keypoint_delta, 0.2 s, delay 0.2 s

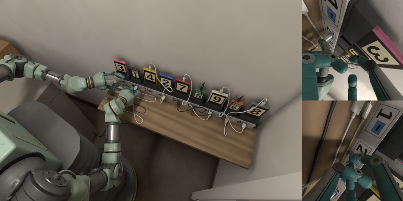R -141 875 542, 29 57 77, 26 -82 51, 13, tips 0 28 100, 5 -3 138, -9 -2 138. L -194 787 570, 93 20 31, -25 -27 93, 10, tips 0 0 146, 16 -10 108, -17 -10 109. Base. Camera 1705, -4 88 48, 100 5 0

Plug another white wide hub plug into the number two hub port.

R502501501498506496501494503t500499499i507503501m494503500 L500500500501502496499499505i500500501m500500500 B500500500
